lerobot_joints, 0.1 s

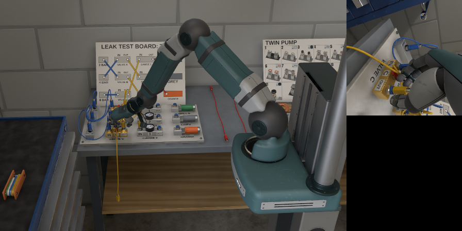R joints 42 48 103 -18 -45, 518 -437 869, -7 -51 -86, 99 -14 1, 27, tips 15 27 124, 24 69 125, 6 68 125. Torso joints 661. Base. Camera 408 1036 1797, -6 -85 -52, -100 6 0
{"j1.pos": 42.5, "j2.pos": 47.8, "j3.pos": 102.6, "j4.pos": -17.7, "j5.pos": -44.7, "grip.pos": 28, "thumb_x.pos": 15.2, "thumb_y.pos": 26.8, "thumb_z.pos": 124.5, "index_x.pos": 23.7, "index_y.pos": 69.2, "index_z.pos": 125.2, "middle_x.pos": 6.3, "middle_y.pos": 68.5, "middle_z.pos": 125.4, "t1.pos": 660.6, "forward.pos": 0.0, "left.pos": 0.0, "turn_left.pos": 0.0}

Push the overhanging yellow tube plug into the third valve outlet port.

{"j1.pos": 41.8, "j2.pos": 44.1, "j3.pos": 104.7, "j4.pos": -16.4, "j5.pos": -44.8, "grip.pos": 30, "thumb_x.pos": 15.3, "thumb_y.pos": 26.7, "thumb_z.pos": 124.5, "index_x.pos": 23.6, "index_y.pos": 70.7, "index_z.pos": 125.2, "middle_x.pos": 6.2, "middle_y.pos": 70.1, "middle_z.pos": 125.8, "t1.pos": 660.6, "forward.pos": 0.1, "left.pos": 0.0, "turn_left.pos": 0.0}
